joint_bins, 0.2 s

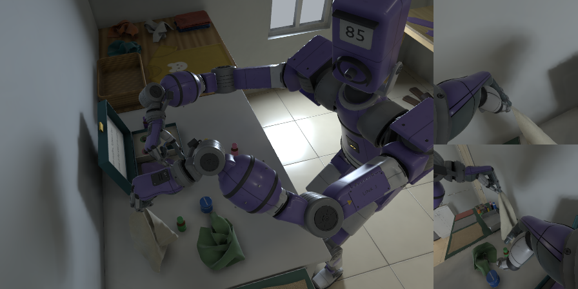R joints 93 51 -46 71 116 -76 -2, 578 -220 211, -34 64 -69, 88 47 1, 22, tips 15 21 125, 15 73 126, 7 43 74, -10 40 66. L joints 105 2 -45 69 18 -69 34, 737 -49 306, 44 -10 -89, -87 19 -45, 0, tips 12 -44 125, 20 -50 126, 6 -45 63, -10 -43 56. Torso joints 370. Base. Camera 767 441 971, -32 -62 -72, -86 50 -5

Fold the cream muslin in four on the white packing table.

127 128 129 127 130 127 129 58 128 128 128 128 128 128 128 128 128 128 128 128 129 128 128 128 128 127 128 0 128 128 128 128 128 128 128 128 128 128 128 128 128 128 128 128
